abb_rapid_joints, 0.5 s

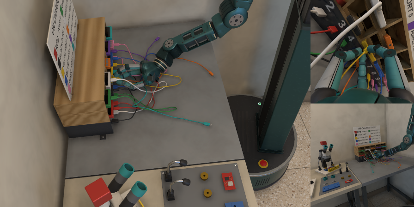R joints -15 8 59 84 -38 -31, 571 211 79, 94 33 -7, 32 -81 50, 9, tips 0 -9 153, 20 12 153, -5 3 150. Torso joints 726. Base. Camera 245 1081 1058, 13 -61 -78, -99 -14 -6
MoveAbsJ [-14.8,7.5,59.2,83.7,-37.9,-31.5], vmax, fine, tool0;
g_MoveTo 8.8;
Set_thumb [0.0,-9.5,152.7];
Set_index [20.2,11.7,152.8];
Set_middle [-4.6,2.6,150.4];
Set_torso [725.7];
Set_base [0.0,0.0,0.0];

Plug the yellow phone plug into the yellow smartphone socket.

MoveAbsJ [-14.8,7.7,59.0,83.7,-37.9,-31.4], vmax, fine, tool0;
g_MoveTo 6.5;
Set_thumb [0.0,-8.0,152.1];
Set_index [18.2,10.6,150.6];
Set_middle [-5.1,2.7,151.5];
